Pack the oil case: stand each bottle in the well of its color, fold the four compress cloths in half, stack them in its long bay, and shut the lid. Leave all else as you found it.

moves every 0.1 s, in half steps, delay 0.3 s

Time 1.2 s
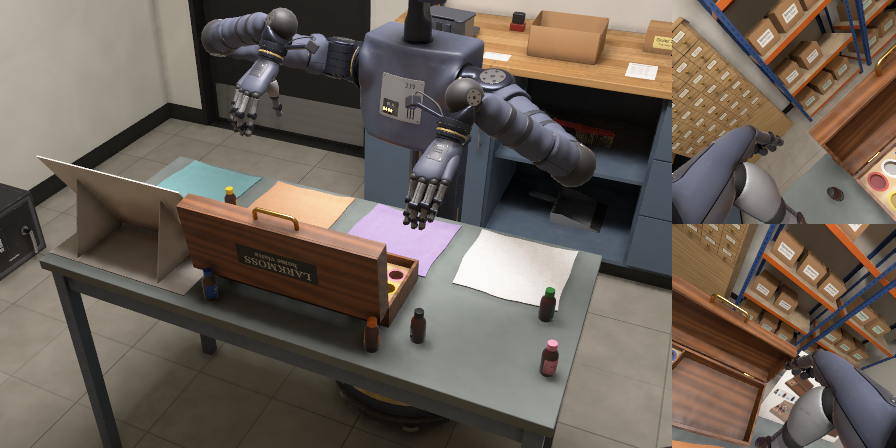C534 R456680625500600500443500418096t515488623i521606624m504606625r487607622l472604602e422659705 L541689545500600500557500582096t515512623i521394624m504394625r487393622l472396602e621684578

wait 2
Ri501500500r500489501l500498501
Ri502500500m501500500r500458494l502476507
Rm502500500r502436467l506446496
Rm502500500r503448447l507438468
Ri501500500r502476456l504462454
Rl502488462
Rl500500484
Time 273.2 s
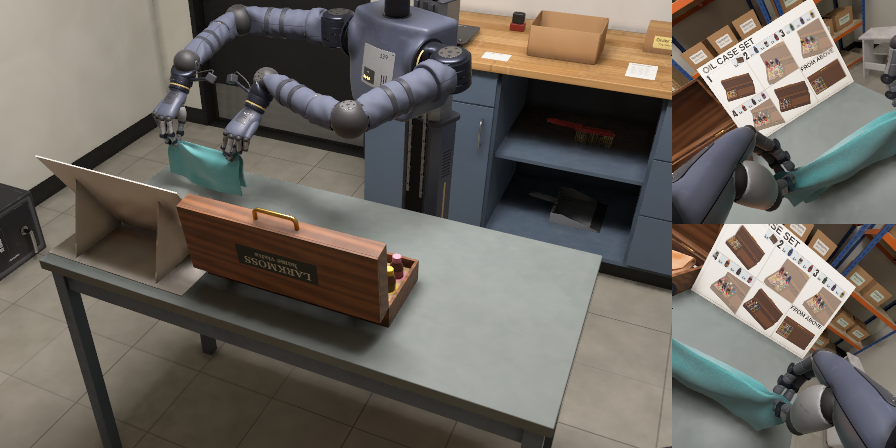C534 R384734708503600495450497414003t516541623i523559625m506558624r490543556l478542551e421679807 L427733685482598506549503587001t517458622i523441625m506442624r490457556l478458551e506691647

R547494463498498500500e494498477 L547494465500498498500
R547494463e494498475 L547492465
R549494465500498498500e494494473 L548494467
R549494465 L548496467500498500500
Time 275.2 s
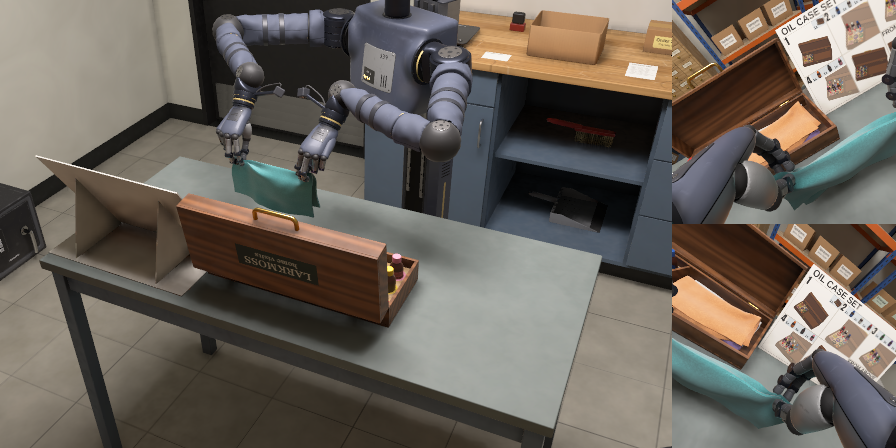C534 R435730671504600494454497412003t516541623i523559625m506558624r490543556l478542551e417677772 L479730649482598506545503589001t517458622i523441625m506442624r490457556l478458551e559689614

R538498475 L538500475500498500500
R536498476 L536500476
R534498478 L533498480
R529500480500498500500 L529498480
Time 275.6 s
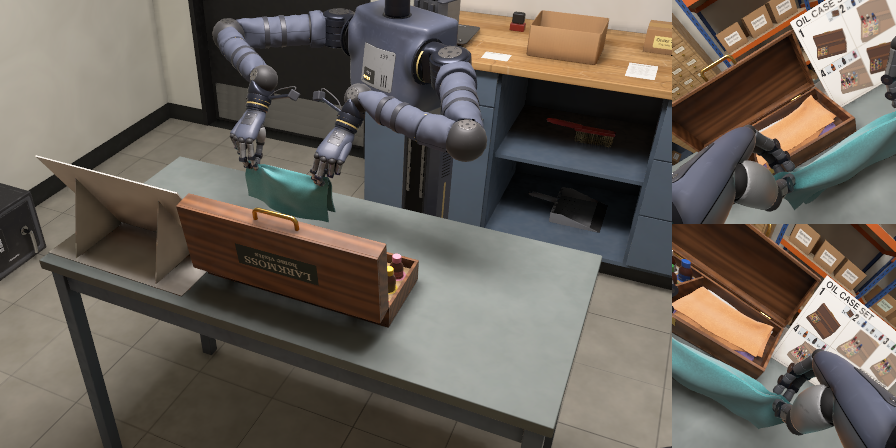C534 R445730664504600494454497411003t516541623i523559625m506558624r490543556l478542551e419677763 L489730643482598506545503589001t517458622i523441625m506442624r490457556l478458551e573688613

R527500482 L527500482
R525500484 L525500486
R521500485 L521498487
R517500487 L519500489
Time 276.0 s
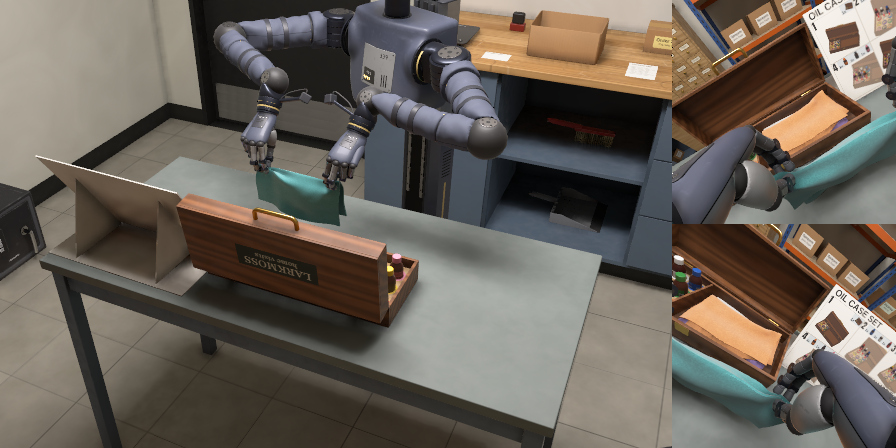C534 R452729660504600494455497411003t516541623i523559625m506558624r490543556l478542551e421677755 L496729639482598505545503589001t517458622i523441625m506442624r490457556l478458551e584687614

R515498491 L517500489
R513498493 L513500491
R511498493 L511500493
R506500494 L508500497
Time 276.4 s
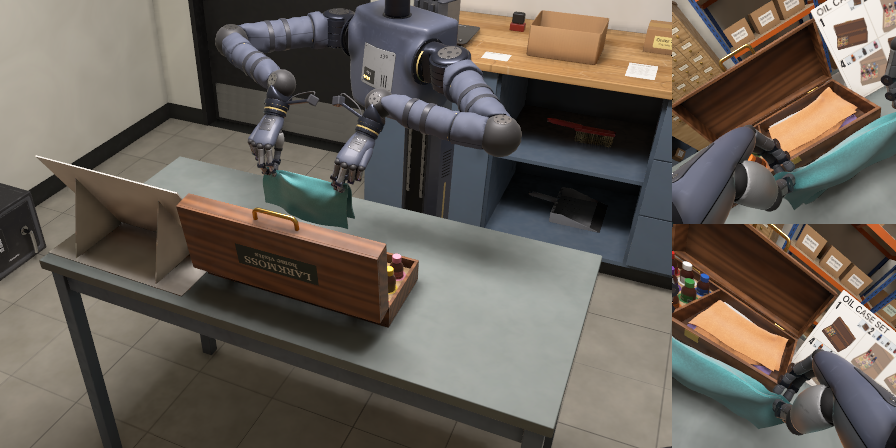C534 R457729656505600494455497411003t516541623i523559625m506558624r490543556l478542551e422677750 L501729635482598505545503589001t517458622i523441625m506442624r490457556l478458551e592686615

R504500496
L502500500
hold
hold
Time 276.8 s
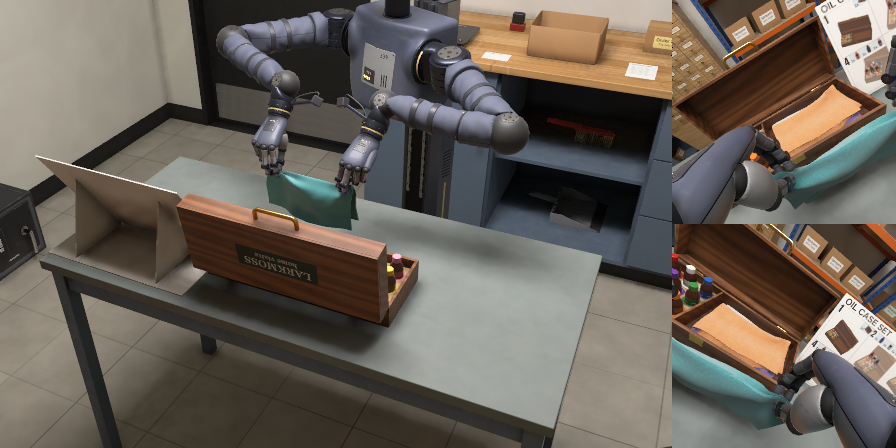C534 R459729655504600494455497411003t516541623i523559625m506558624r490543556l478542551e423677748 L503729634482598505545503589001t517458622i523441625m506442624r490457556l478458551e595685616

L500498500
hold
hold
L500500500
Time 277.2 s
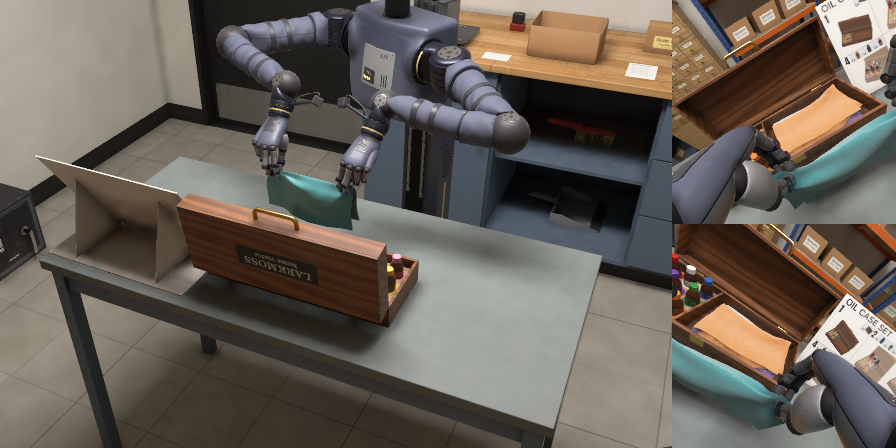C534 R459729654504600494455497411003t516541623i523559625m506558624r490543556l478542551e423677748 L504729634482598505545503589001t517458622i523441625m506442624r490457556l478458551e596685616

hold
R500500500 L500500498
R500500498 L498500498
R498502494 L496502496
R497502492 L497502492
R495504490 L495504488498498500500
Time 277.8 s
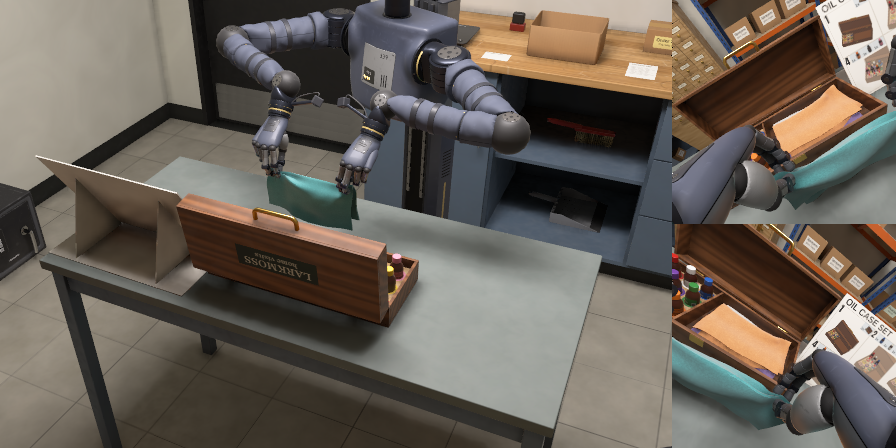C534 R459729654505600494455497411003t516541623i523559625m506558624r490543556l478542551e423677748 L504729633482598505545503589001t517458622i523441625m506442624r490457556l478458551e596685616

R493504487 L495504486
R491504483498500500500 L493504483
R491504479 L491506479
R492506477 L490506477
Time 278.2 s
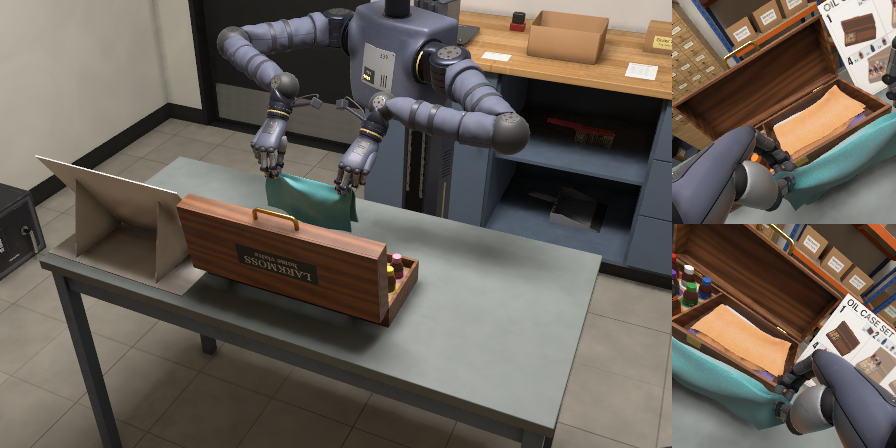C534 R458730652505600494455497411003t516541623i523559625m506558624r490543556l478542551e424677747 L502730632482598505544504590001t517458622i523441625m506442624r490457556l478458551e596686616

R488508475498500502500 L490508475
R488510473 L488508475498500502500
R488510473 L486510473
R486510471 L486510471
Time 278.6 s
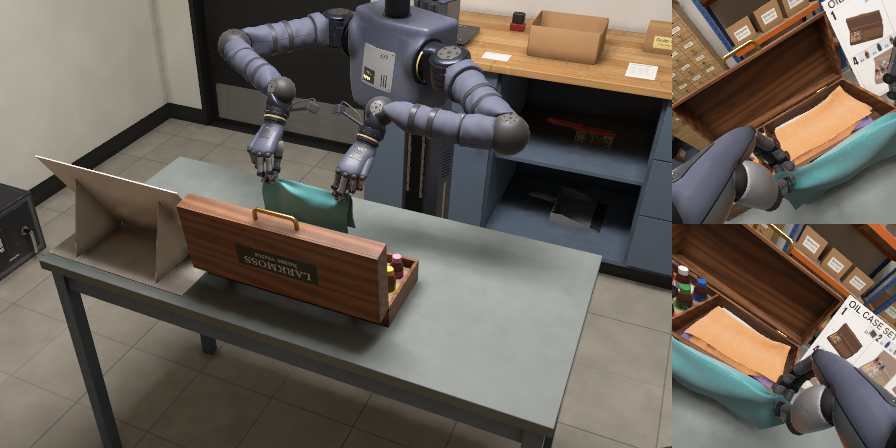C534 R456731648505600493455496411003t516541623i523559625m506558624r490543556l478542551e425678744 L501731627482598505544504590001t517458622i523441625m506442624r490457556l478458551e596686616

R486508471498500500500 L488510471
R486508471 L488510471498500502500
R486510473498500502500 L488510471
R488512473498500502500 L486510473498500500500
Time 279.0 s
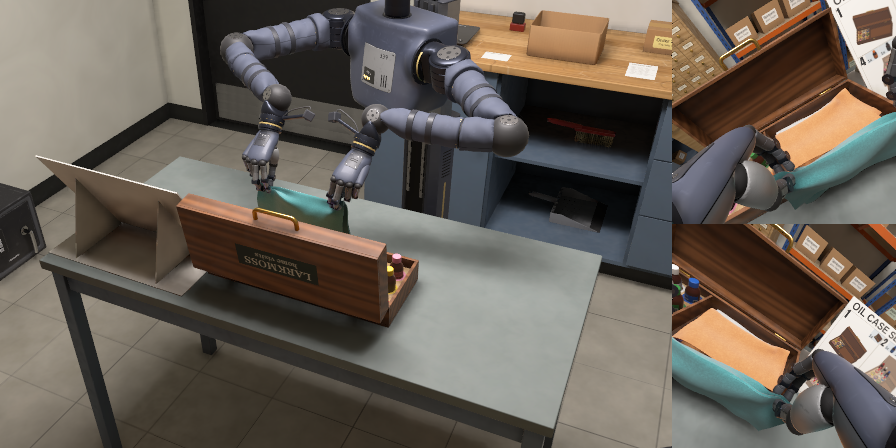C534 R453734641504600493455495411003t516541623i523559625m506558624r490543556l478542551e427680741 L498734621482598504544505590001t517458622i523441625m506442624r490457556l478458551e595687616

R486510471 L486510473498500500500
R486510471498500502500 L486510471498500502500
R486510473 L488510471
R488512473 L488510473498500502500
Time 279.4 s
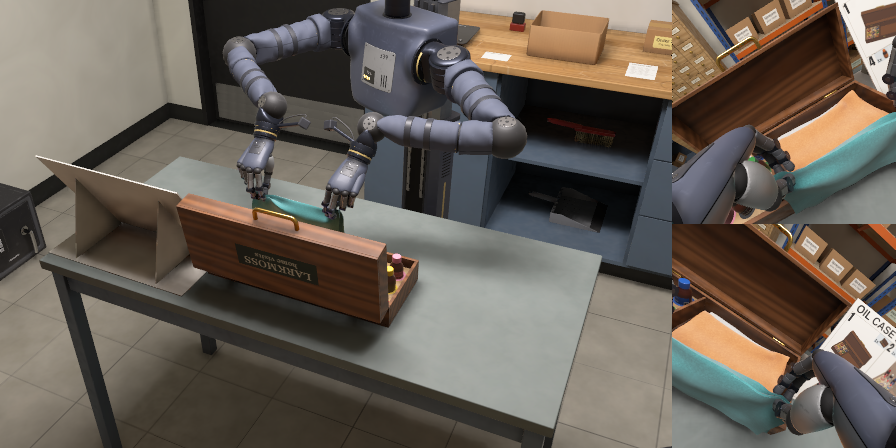C534 R450736635503600491455494411003t516541623i523559625m506558624r490543556l478542551e429681737 L495736614481598503544506590001t517458622i523441625m506442624r490457556l478458551e594688616

R486512473496500500500 L488512473
R486512473 L486514473498500500500
R486514473498500502500 L486514473498500500500
R488514473498500502500 L488514473498500502500
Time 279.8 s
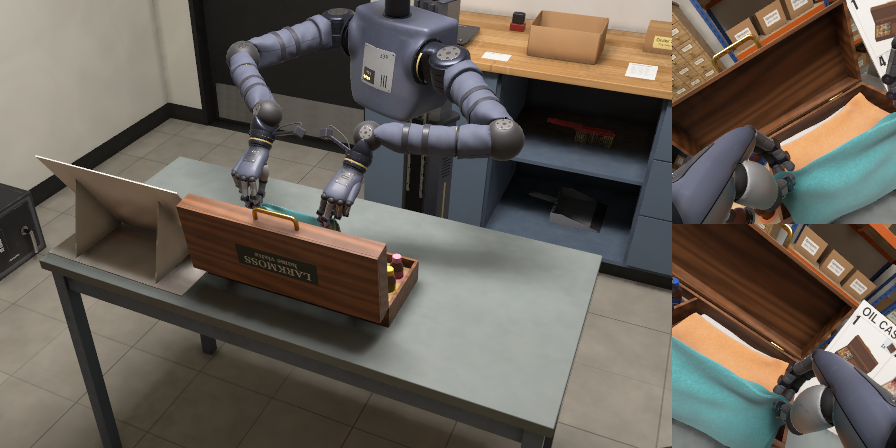C534 R448738629503600491455493411003t516541623i523559625m506558624r490543556l478542551e432683733 L492738608480598502544507590001t517458622i523441625m506442624r490457556l478458551e593689616

R490514473 L490514473498500502500
R488514473498500502500 L488514473498500502500e490498497
R488516475 L488516473
R488518475496502502500 L488514473496500502500
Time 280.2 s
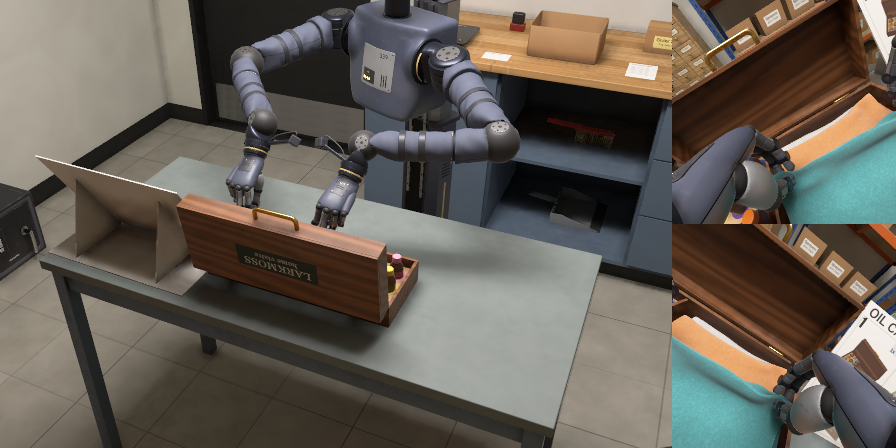C534 R445741623502599489456491411003t516541623i523559625m506558625r490543556l478542551e435685729 L489742602480598501544509589001t517458622i523441625m506442624r490457556l478458551e591690616

R488518475 L488516475
R488516475 L488518477
R488516475 L488518475
R488516475498500500500e525526482 L488516475498500502500
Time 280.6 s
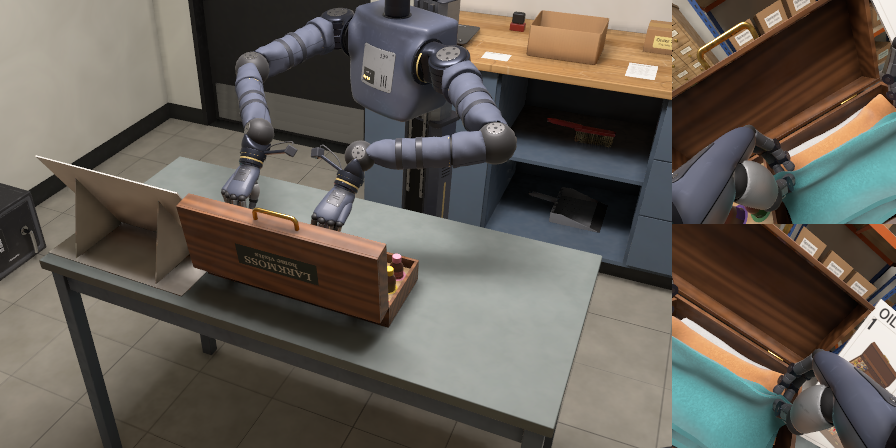C534 R442745617501599487455489411003t516541623i523559625m506558625r490543556l478542551e439688725 L486745596479598499544511589001t517458622i523441625m506442624r490457556l478458551e589691615

R488516477e525526482 L490514477
R489516479498500502500e525518482 L491514479
R491512479 L491514481
R493510483 L493512483
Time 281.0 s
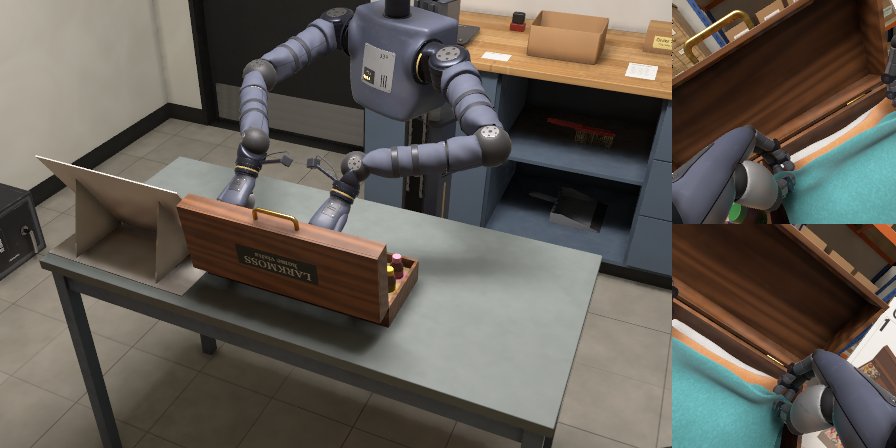C534 R439749612502599487455489411003t516541623i523559625m506558625r490543556l478542551e444692720 L484749591478598498544512589001t517458622i523441625m506442624r490457556l478458551e586693615

R493508487 L493510485498500500500
R495508490 L495506490
R495506492 L497504492
R496504494 L496504494
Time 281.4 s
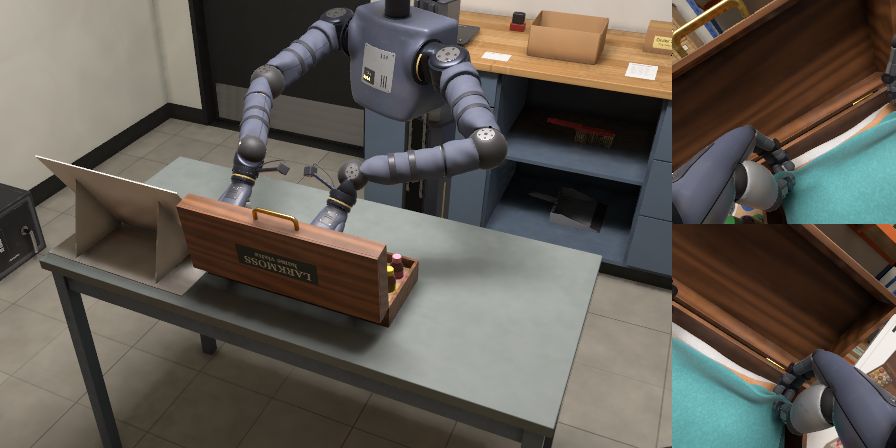C534 R438751608501599486455488411003t516541623i523559625m506558625r490543556l478542551e450695716 L482752587478598498544512589001t517458622i523441625m506442624r490457556l478458551e584694615

R498502496
L498502498
R500500498
hold
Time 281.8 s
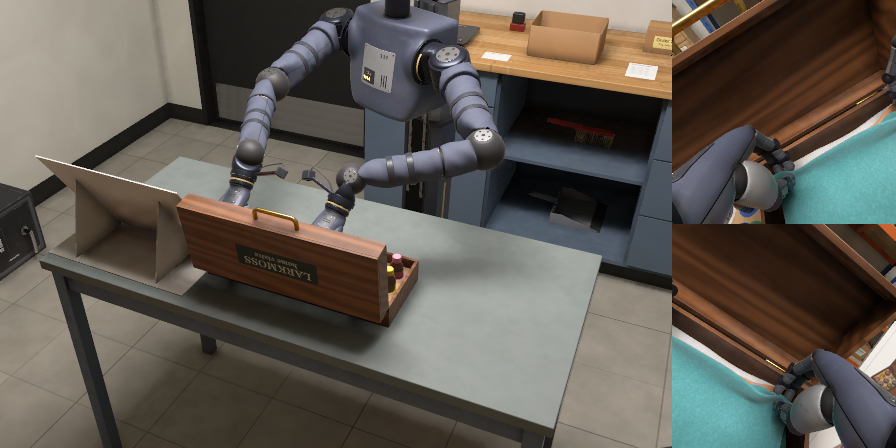C534 R437753606501599486455488411003t516541623i523559625m506558625r490543556l478542551e453695714 L481753585478598497544512589001t517458622i523441625m506442624r490457556l478458551e582695615

hold
hold
L500498500
R498500502
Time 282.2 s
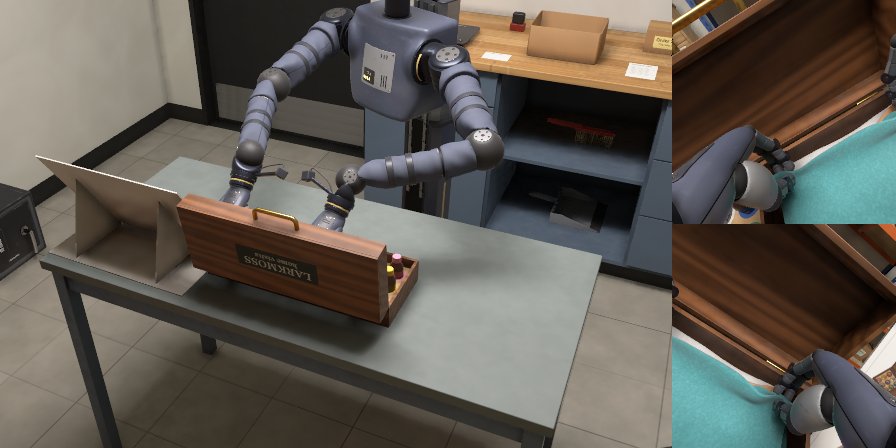C534 R437753606501599486455488411003t516541623i523559625m506558625r490543556l478542551e454695713 L481753585478598497544512589001t517458622i523441625m506442624r490457556l478458551e582695615

hold
R498500502 L500498500
hold
hold
hold
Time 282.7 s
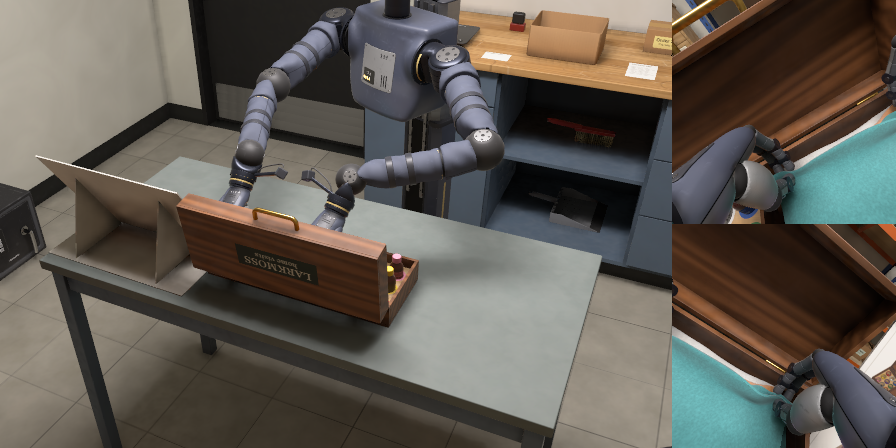C534 R436753606501599486455488411003t516541623i523559625m506558625r490543556l478542551e454695713 L481753585478598497544512589001t517458622i523441625m506442624r490457556l478458551e582695615

R500498500 L502498502
hold
R502494502500498500500 L502494504500498500500
R502492506 L504492506
R501490508500498500500 L503490510502498500500
R501488508502496500500 L505488512502496500500
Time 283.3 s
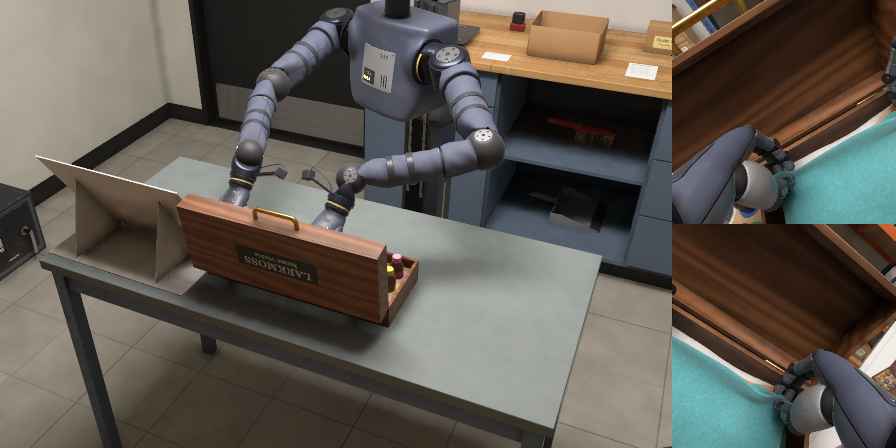C534 R436753606501599486455488411003t516541623i523559625m506558625r490543556l478542551e454695714 L481752585478598497544512589001t517458622i523441625m506442624r490457556l478458551e582695615

R503484508 L507484515
R505482508500496498500 L509482515500496498500
R505482510500496498500 L509482517500496498500
R503482512502496500500 L507482519502496498500
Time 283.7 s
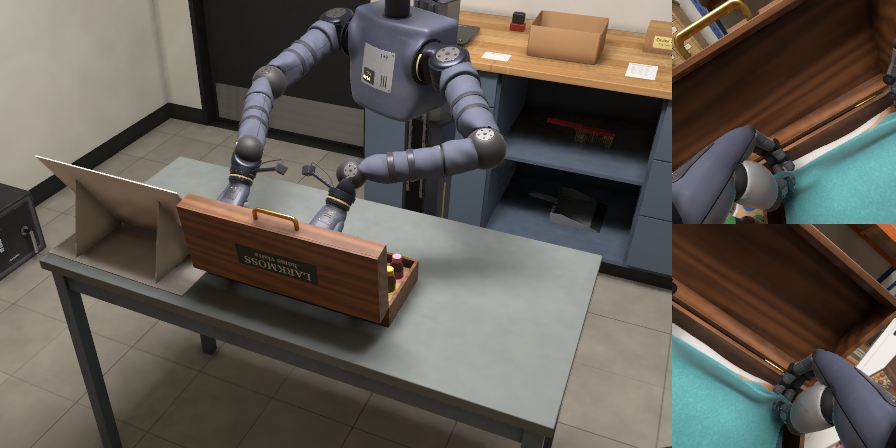C534 R437750607501599487457488410003t516541623i523559625m506558625r490543556l478542551e451694715 L482750587478598498542512590001t517458622i523441625m506442624r490457556l478458551e583694615

R505482512502494500500 L507484519502496500500
R505482512 L509482519502496500500
R505482510502496498500 L509482519502494498500
R505482512502494498500 L509482521
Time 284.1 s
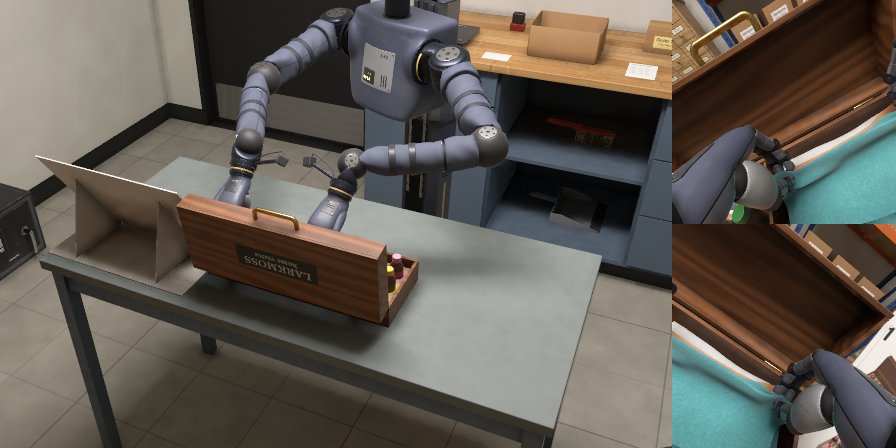C534 R438747610502599487460489409003t516541623i523559625m506558625r490543556l478542551e447692718 L484746591479598498539510591001t517458622i523441625m506442624r490457556l478458551e584693615

R505484512502494498500 L509484521502496500500
R505484512502494500500 L509484521502494500500
R505482512502494500500 L509484521502494498500e498486498
R507482513502494498500 L508484523502494498500e498486498
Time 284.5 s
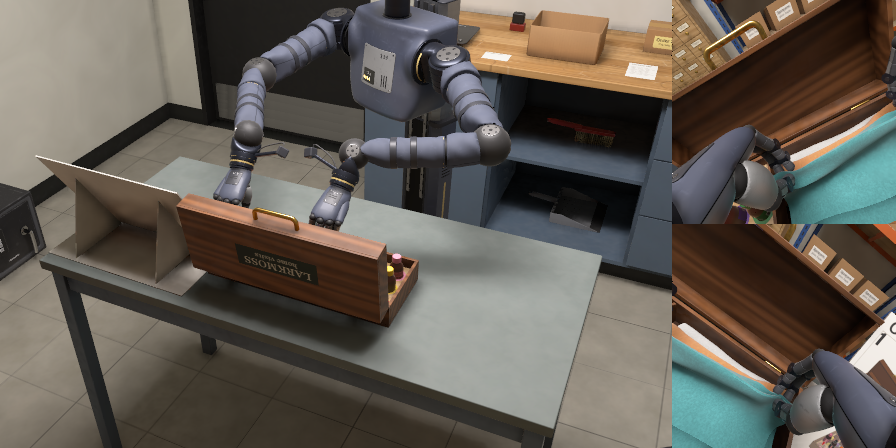C534 R439743612503599489464491407003t516541623i523559625m506558625r490543556l478542551e444690720 L486743595480598498536509593001t517458622i523441625m506442624r490457556l478458551e585692615

R507486513502494498500 L508484523502494498500m500507497
R505488514502494498500 L508488523502494498500
R507488515504494498500 L509488521504496498500
R505488512 L508488523504496498500
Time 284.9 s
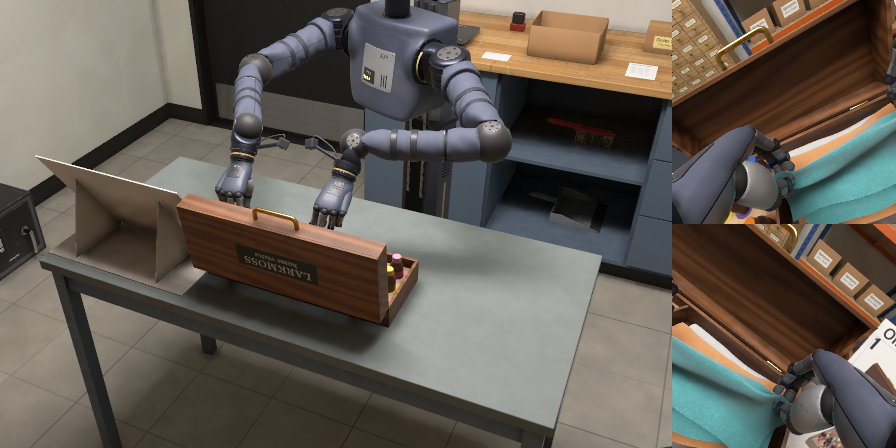C534 R441739615504599490467492406003t516541623i523559625m506558624r490543556l478542551e441688722 L487739600480598499532508595001t517458622i523441625m506442624r490457556l478458551e586690614

R505490512502496500500 L509490519502496498500
R505492512504496498500 L507492519502496500500
R505496510 L503494514504496500500
R504496506502498500500 L503498510
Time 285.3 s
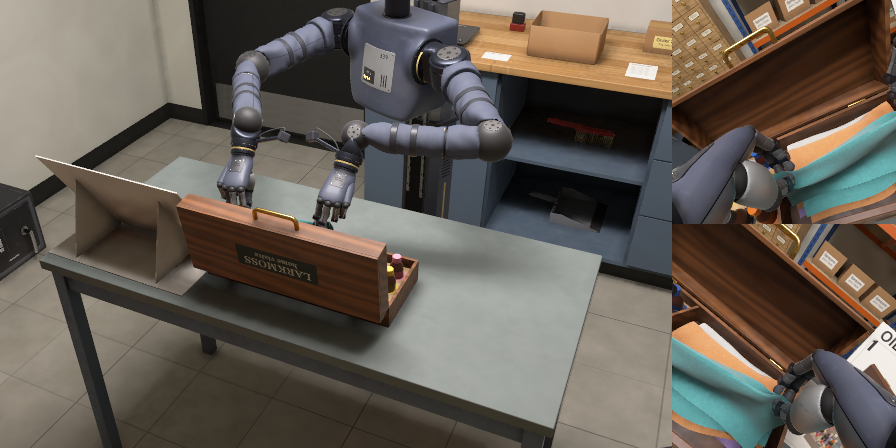C534 R442737617505600492471494405003t517541623i523559625m506557624r490543556l478542551e439687724 L489737604481598500528505596001t517458622i523441625m506442624r490457556l478458551e586689614

R502498504 L503498508
hold
R500500502
R500500502 L500500502
